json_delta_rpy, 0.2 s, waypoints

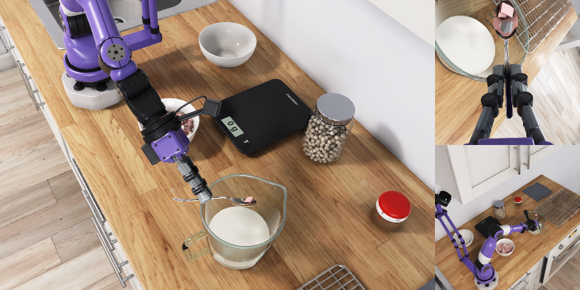R 480 16 156, 77 18 -61, 60 -52 60, 6. Camera 813 -199 770, -51 37 -78, 53 85 5

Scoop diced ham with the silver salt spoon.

{"arm": {"position": {"x": 8.7, "y": -1.3, "z": 2.1}, "rotation": {"roll": -15.9, "pitch": -5.5, "yaw": 6.8}, "grip": 0.00}}
